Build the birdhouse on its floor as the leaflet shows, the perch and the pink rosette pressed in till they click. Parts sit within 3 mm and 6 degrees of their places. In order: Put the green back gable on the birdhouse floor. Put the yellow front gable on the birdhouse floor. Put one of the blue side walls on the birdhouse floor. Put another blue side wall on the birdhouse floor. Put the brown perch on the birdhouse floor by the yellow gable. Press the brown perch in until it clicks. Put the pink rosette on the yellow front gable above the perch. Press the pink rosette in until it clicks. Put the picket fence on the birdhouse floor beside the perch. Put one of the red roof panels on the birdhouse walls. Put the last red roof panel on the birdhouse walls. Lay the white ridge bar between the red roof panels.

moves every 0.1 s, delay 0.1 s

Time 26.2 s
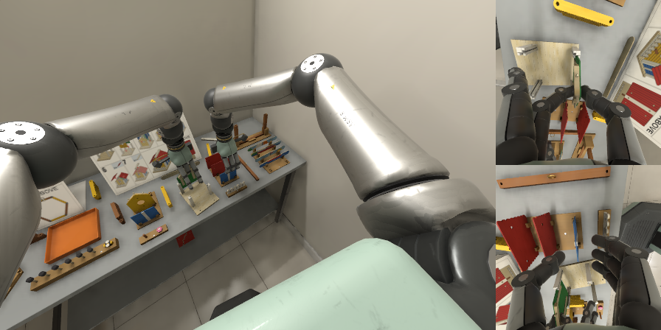C548 R477639378500600500555500417039t500471645i523528647m500528647r477528647e535535341 L435638368492599507432489573000t500509644i523416643m500493645r477416643e421542294

L500514498
L499509498
L500505498
hold
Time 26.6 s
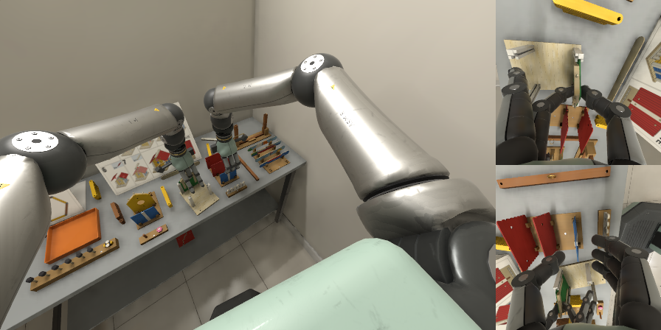C548 R477639378500600500555500417039t500471645i523528647m500528647r477528647e535535341 L435644368493599507432490573000t500509644i523416643m500494645r477416643e421547294

L500501498
hold
hold
Lt500495498i500496498m500506498r500496498
Lt500498499i500499499m500502499r500499499
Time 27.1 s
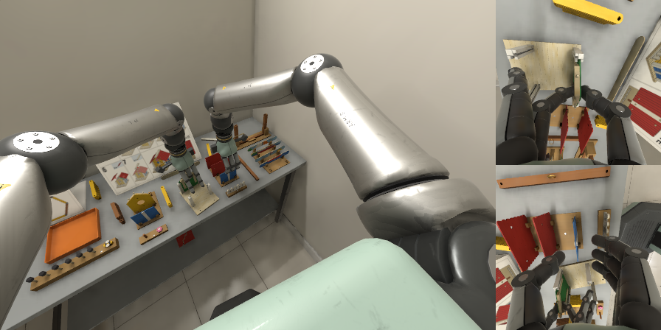C547 R477639378500600500555500417039t500471645i523528647m500528647r477528647e535535341 L435644368493599507432489573000t500509644i523416643m500494645r477416643e422547294

Lt500501500i500501500m500499500r500501500
Li500501501r500501501
Lt500501500m500499500
Lt500501500
